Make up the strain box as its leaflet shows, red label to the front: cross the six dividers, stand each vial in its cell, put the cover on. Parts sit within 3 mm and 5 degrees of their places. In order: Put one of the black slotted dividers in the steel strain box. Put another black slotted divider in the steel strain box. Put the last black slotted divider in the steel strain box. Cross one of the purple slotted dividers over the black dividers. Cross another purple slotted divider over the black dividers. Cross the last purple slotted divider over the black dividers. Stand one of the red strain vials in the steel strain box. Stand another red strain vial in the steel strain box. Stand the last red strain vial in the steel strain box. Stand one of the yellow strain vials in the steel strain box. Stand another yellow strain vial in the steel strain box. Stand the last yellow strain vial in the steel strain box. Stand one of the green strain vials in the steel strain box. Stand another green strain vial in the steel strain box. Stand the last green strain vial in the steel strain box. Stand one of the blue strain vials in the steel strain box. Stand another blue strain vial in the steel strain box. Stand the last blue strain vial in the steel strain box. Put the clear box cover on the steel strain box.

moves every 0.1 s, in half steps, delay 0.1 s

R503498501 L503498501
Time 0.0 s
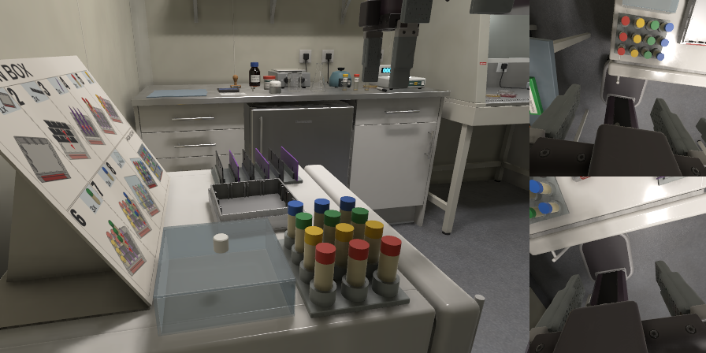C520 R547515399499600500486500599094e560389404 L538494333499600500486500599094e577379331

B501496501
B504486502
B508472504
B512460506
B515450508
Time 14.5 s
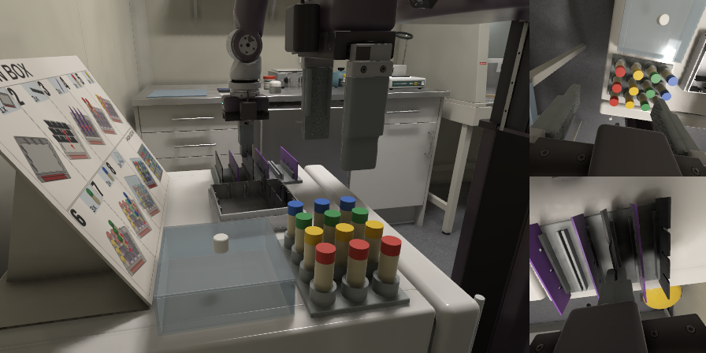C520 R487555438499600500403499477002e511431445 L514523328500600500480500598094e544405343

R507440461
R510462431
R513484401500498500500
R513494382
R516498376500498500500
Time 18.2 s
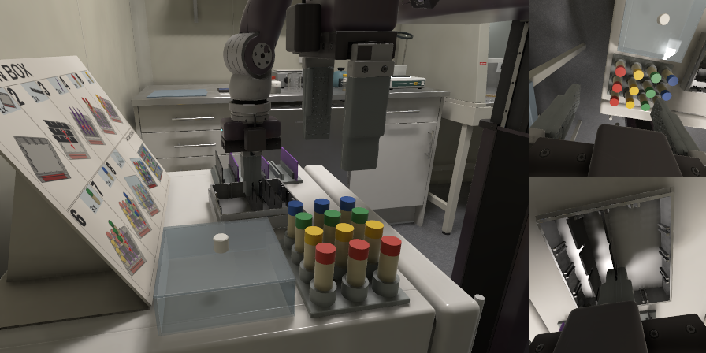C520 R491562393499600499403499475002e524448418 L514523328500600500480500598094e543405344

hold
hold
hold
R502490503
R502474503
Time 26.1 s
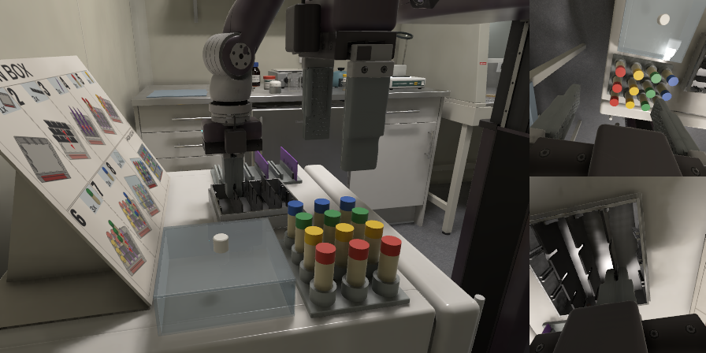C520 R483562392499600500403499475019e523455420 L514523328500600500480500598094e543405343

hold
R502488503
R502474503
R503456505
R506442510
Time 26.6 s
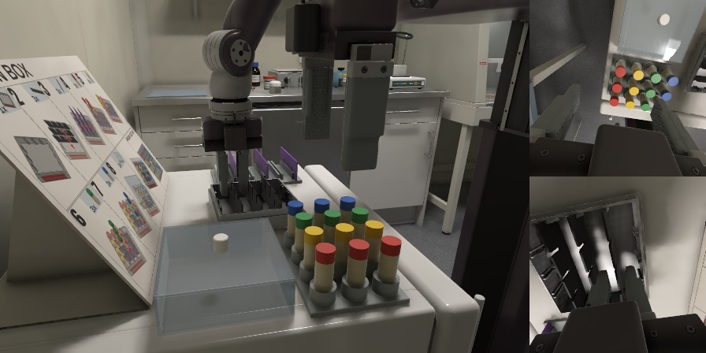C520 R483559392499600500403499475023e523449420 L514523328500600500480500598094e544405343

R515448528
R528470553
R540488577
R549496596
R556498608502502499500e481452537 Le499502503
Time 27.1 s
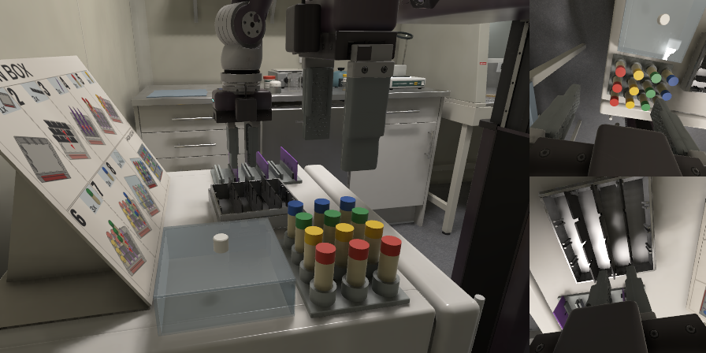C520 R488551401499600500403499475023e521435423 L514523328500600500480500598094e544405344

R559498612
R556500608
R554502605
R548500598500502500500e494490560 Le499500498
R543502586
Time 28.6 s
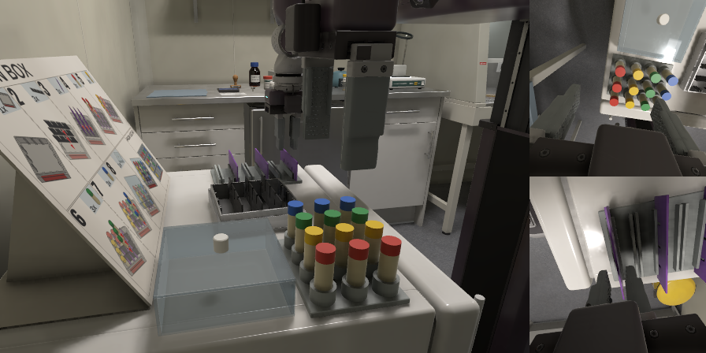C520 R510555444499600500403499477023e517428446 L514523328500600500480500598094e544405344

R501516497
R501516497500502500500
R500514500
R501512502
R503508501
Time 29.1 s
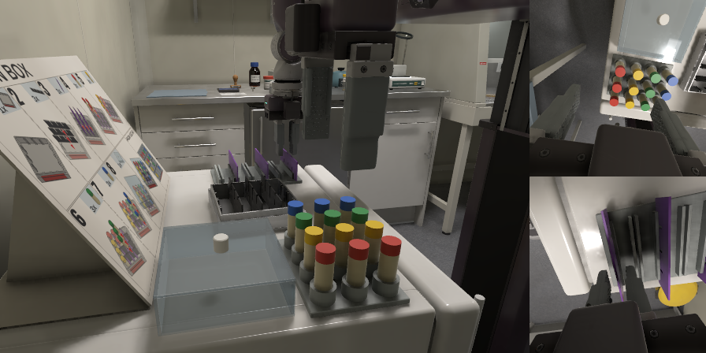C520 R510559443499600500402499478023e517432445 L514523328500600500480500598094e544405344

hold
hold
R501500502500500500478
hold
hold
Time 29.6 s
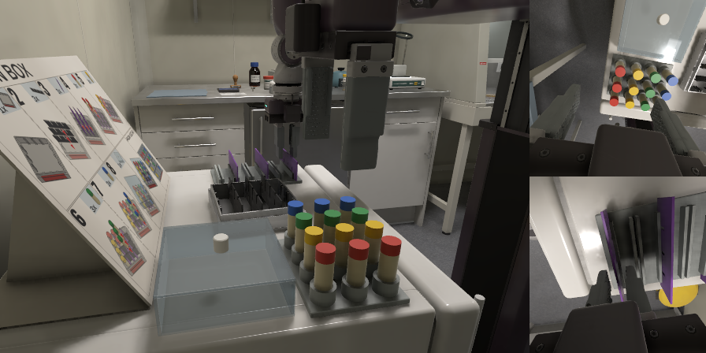C520 R510560443499600500402499478021e517433445 L514523328500600500480500598094e544405344

hold
hold
hold
R501484502
R503468501e519472507 Le499502498
R503448501e530454510
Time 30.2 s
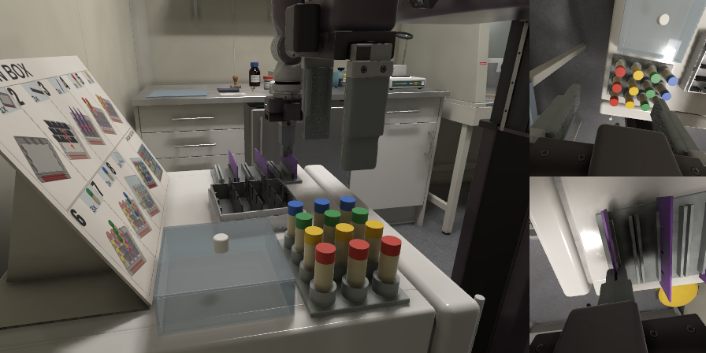C520 R510557443499600500402499478002e518430446 L514523328500600500480500598094e544405344

R502432496500502500500e533440508
R497430480500516500500
R493444458502532499500
R488468430502552499500
R483488407500568500500
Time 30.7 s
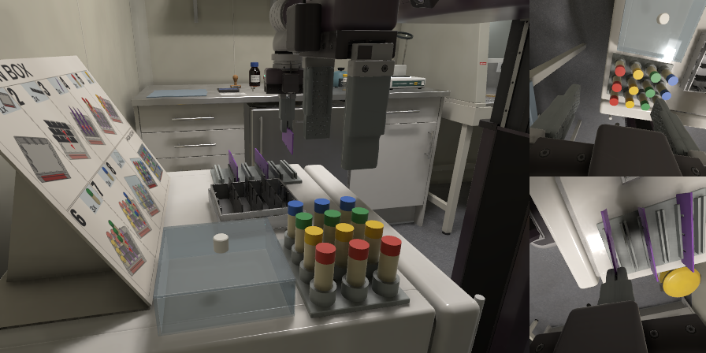C520 R509543435499600500400499500002e525418441 L514523329500600500480500598094e543405343

R481496392499578498500
R480498386499584498500
R481498383500586500500
R479498384498586501500
R479498384498584501500
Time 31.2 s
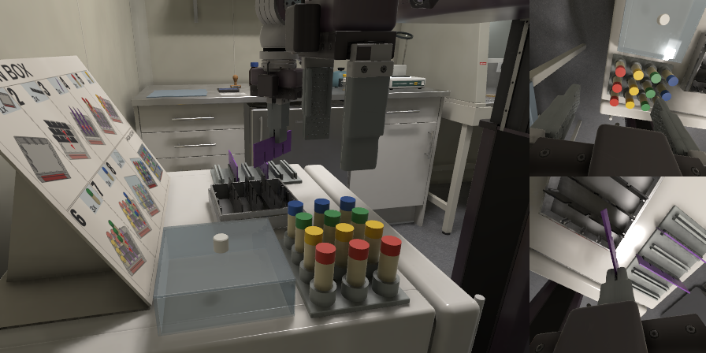C520 R503542405500600501428499569001e529423424 L514523328500600500480500598094e543405343

R480500390498582501500
R484506409498568501500
R488514430497552499500
R494524459496532500500
R498530485
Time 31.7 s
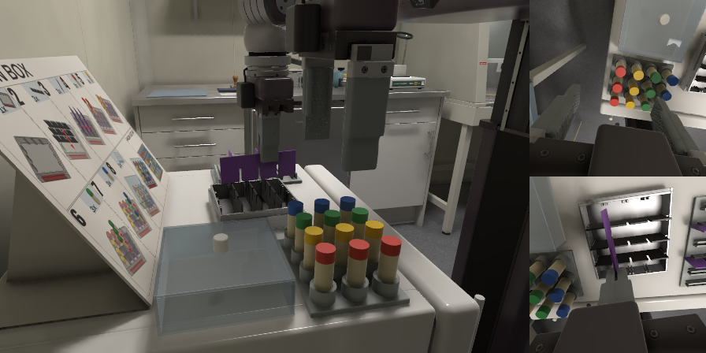C520 R499545384501600501473499596001e531433415 L514523328500600500480500598094e543405343

R501524497498504501500
R500512500
hold
R501500502
hold
hold
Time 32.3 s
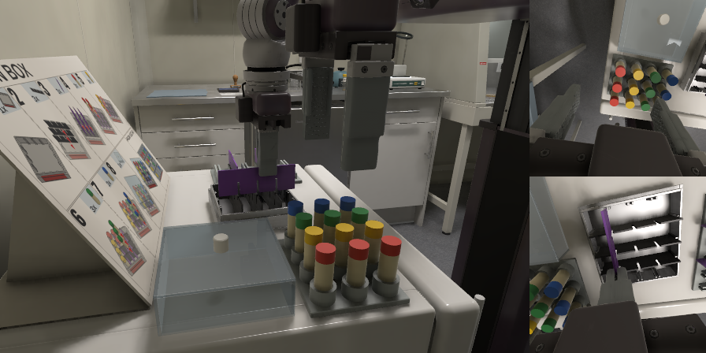C520 R498549383500600500476500597001e531439414 L514523328500600500480500598094e543405343

R502504503498498501500
R502512503
R502516503
R501514502499500503500
R501510502
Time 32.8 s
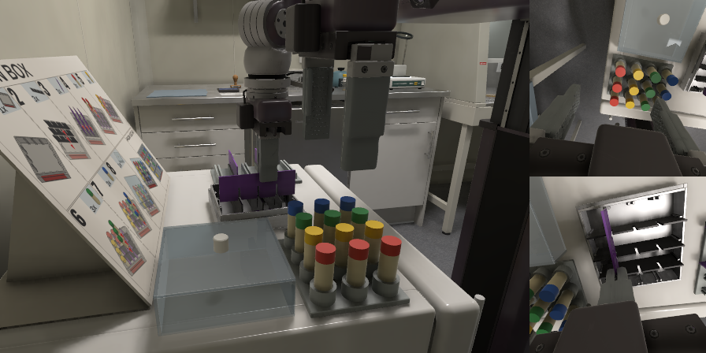C520 R498552383500600500475500597001e531441414 L514523328500600500480500598094e543405343

R502508503
R502506503
R501506502
hold
hold
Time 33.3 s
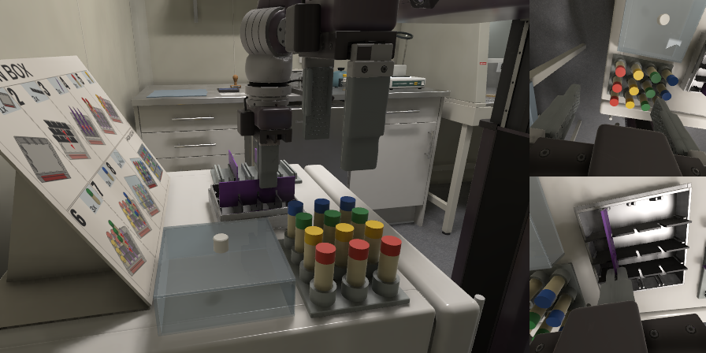C520 R498554383499600500475500597001e531443414 L514523328500600500480500598094e543405343

hold
R499506503
R499514503
R499514503
R501508502
R501510502
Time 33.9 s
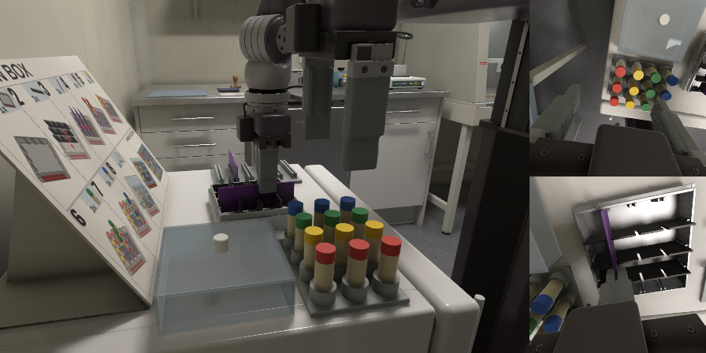C520 R498557383499600500475500597002e531446414 L514523328500600500480500598094e543405343

R501516502
R501516502
R501512502
R501506502
R499502503
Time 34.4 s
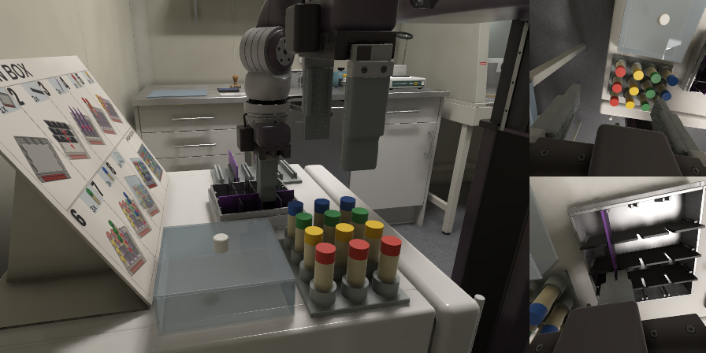C520 R498561383499600500475500597001e532450414 L514523328500600500480500598094e543405343

R499500503
hold
hold
R501500502500500500521
hold
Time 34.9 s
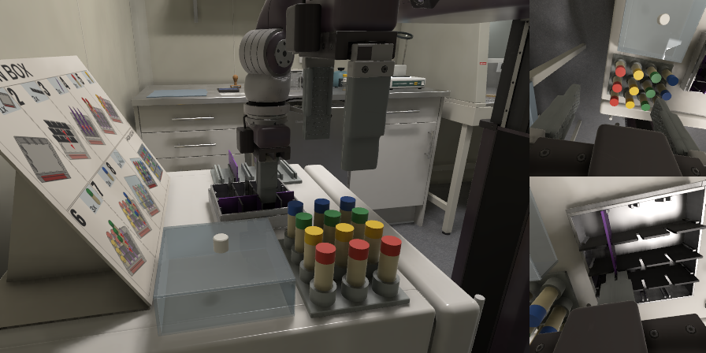C520 R498561383499600500475500597012e531451414 L514523328500600500480500598094e543405343

hold
hold
R501488502
R501474502
R502458508500496500500
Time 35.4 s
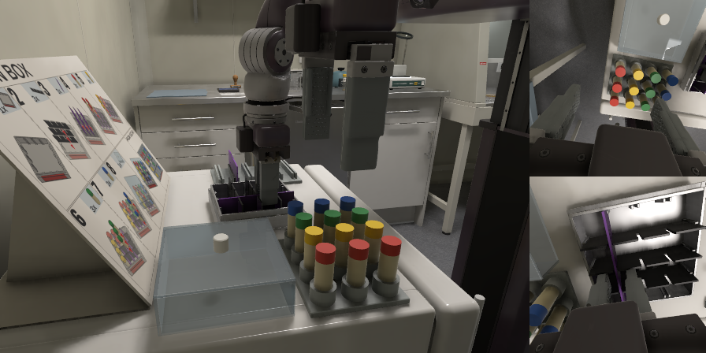C520 R498560383499600500475500597023e531450414 L514523328500600500480500598094e543405343

R501446518500488500500
R500454538500472500500
R498474562500452500500
R497492588502436499500
R496496605502422499500
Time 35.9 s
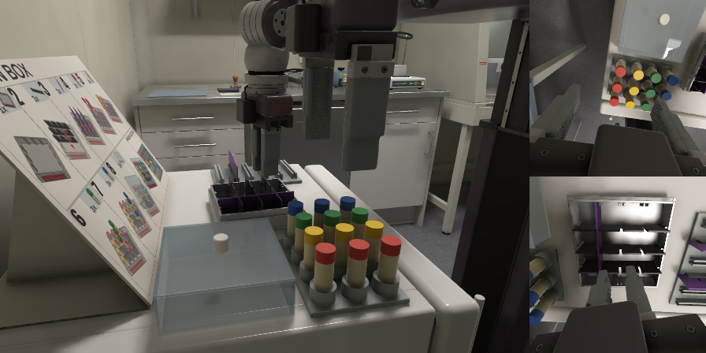C520 R497551395499600499445500584023e528435420 L514523328500600500480499598094e543405343

R494498614500414500500
R495498615500412500500
R495498615503412501500
R495496615503412501500
R494498606503418501500
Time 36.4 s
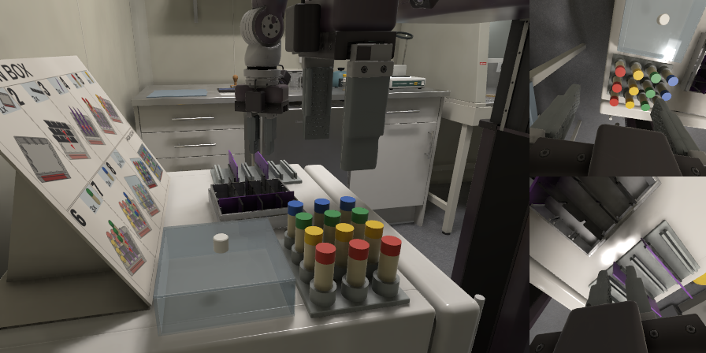C520 R496550422499600499404499527023e523430433 L514523328500600500480500598094e543405343

R496502594501428502500
R499512571500446500500
R499524540502470499500
R500524519503486501500
hold
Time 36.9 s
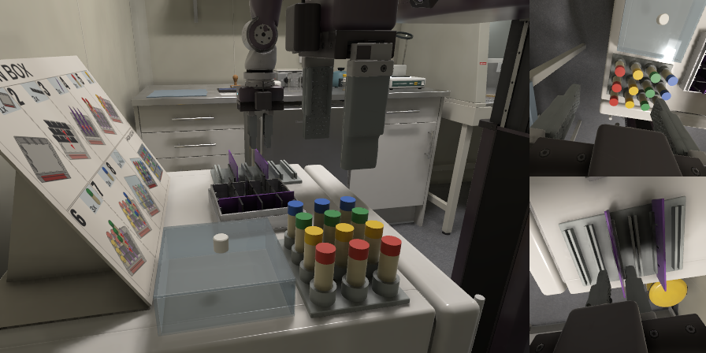C520 R495554440499600499403499478023e518431447 L514523329500600500480500598094e543405343

hold
hold
hold
R500510500500502500500
R499520498
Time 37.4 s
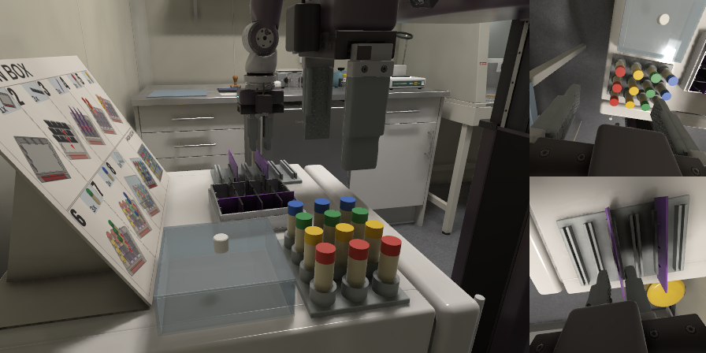C520 R495555440499600500403499478023e518432447 L514523328500600500480500598094e543405343

R500520500500502500500
R500516500
R501512502
R503508501
hold
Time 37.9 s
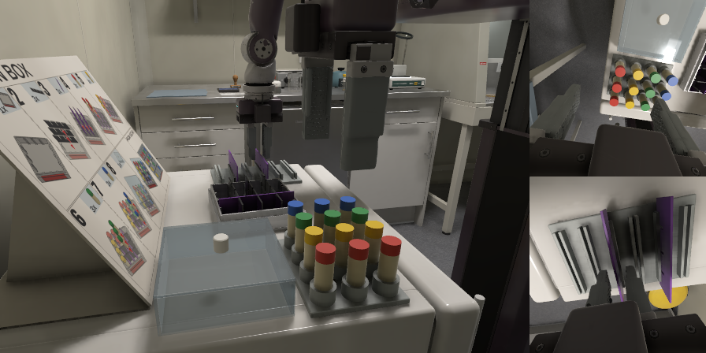C520 R494560440499600500402499478023e517436446 L514523328500600500480500598094e543405343

hold
R501498502500500500478
hold
hold
hold
hold
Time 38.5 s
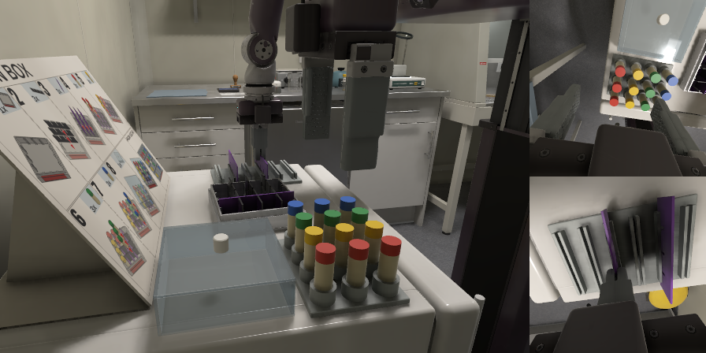C520 R495560440499600500402499478002e517437446 L514523328500600500480500598094e543405343

hold
R501484502
R503464501
R502440499500502500500
R503424493500506500500
R503432470500528500500
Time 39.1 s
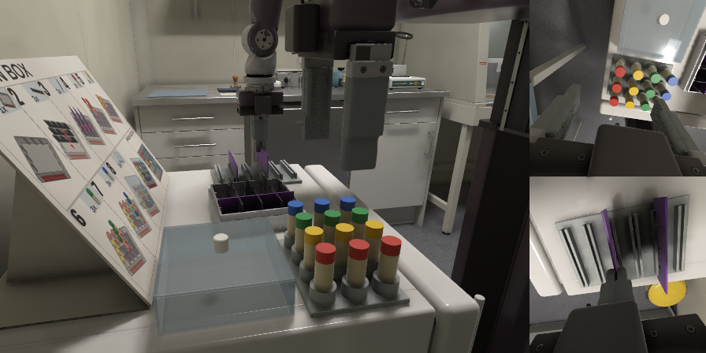C520 R495551440499600500402499479002e519426446 L514523328500600500480500598094e543405343

R503452444499552498500
R504476418499574498500
R505492404499586498500
R506498398499592498500
R505498396500594500500
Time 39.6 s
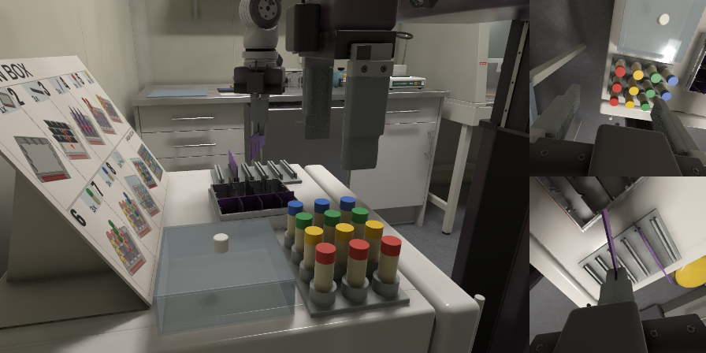C520 R495543421499600500407499537002e524423433 L514523328500600500480500598094e543405343

R505500396500594500500
R506500398497594499500
R506504410497584499500
R505510427498568501500
R504524453498542501500
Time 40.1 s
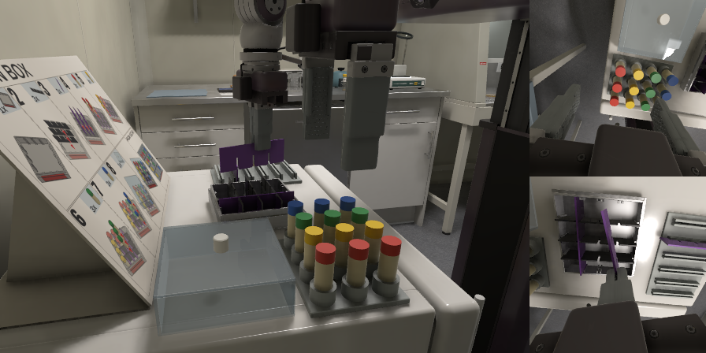C520 R496543395499600501462499593001e529430420 L514523328500600500480500598094e543405343

R502532480498518501500
R502526496497506499500
R501512502
R501504502
hold
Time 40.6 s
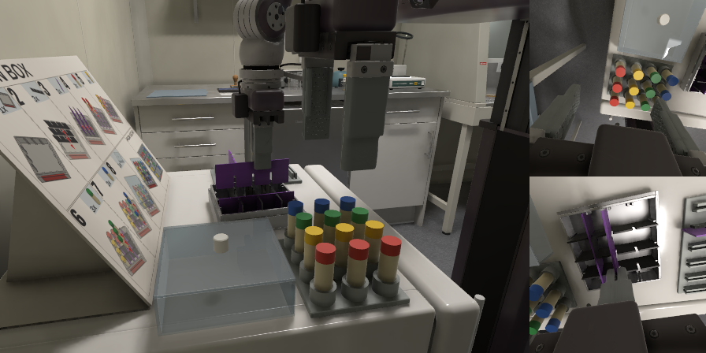C520 R496549391500600500476500597001e529436418 L514523328500600500480500598094e543405343

hold
hold
R502504503
R502510503499500503500
R502514503
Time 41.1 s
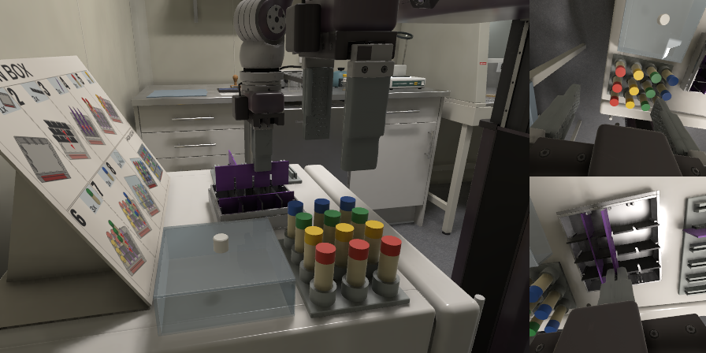C520 R496551391499600500476500597001e529437418 L514523328500600500480500598094e543405343

R501512502
R501510502
R501508502
R501506502
R501504502
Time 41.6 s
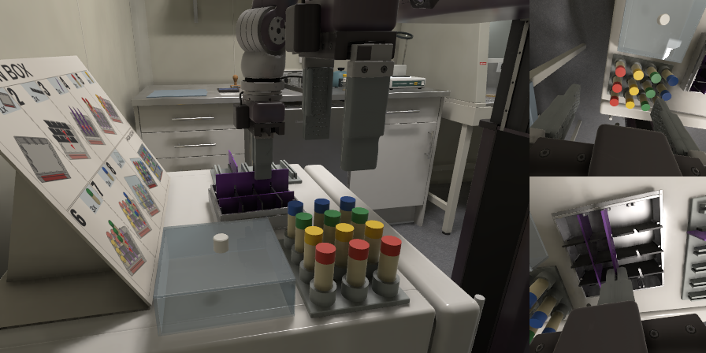C520 R496554391499600499476500597001e529440418 L514523328500600500480500598094e543405343

R501502502
hold
hold
R502508503
R501518502
R499522503
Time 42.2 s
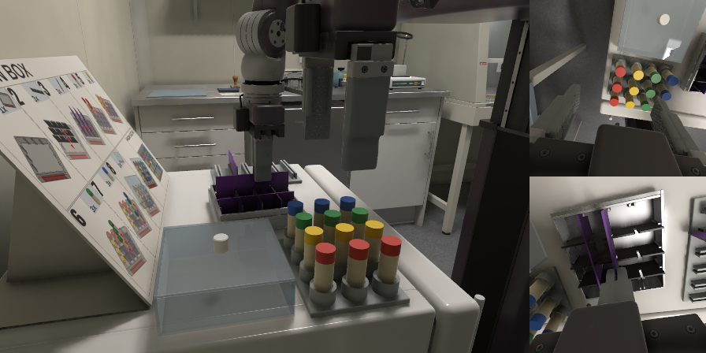C520 R496556391499600500476500597001e529443418 L514523328500600500480500598094e543405343

R499520503
R501516502
R501512502
R501508502
R501504502
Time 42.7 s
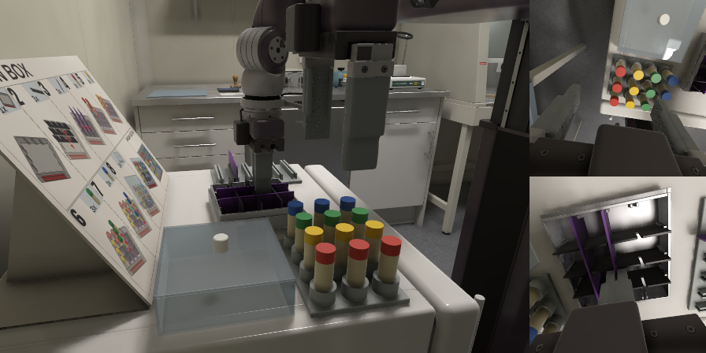C520 R496561391499600499476500597002e529447418 L514523328500600500480500598094e543405343

R501502502
hold
hold
R501500502500500500521
hold
hold
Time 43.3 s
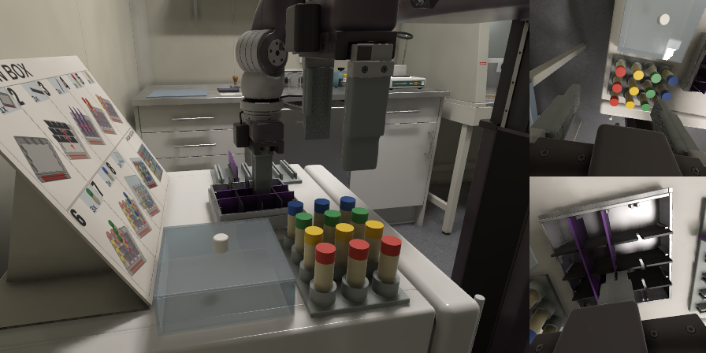C520 R496561391499600500475500597003e529448418 L514523328500600500480500598094e543405343

hold
R501488502
R501474502
R500460507500496500500
R498448515500488500500
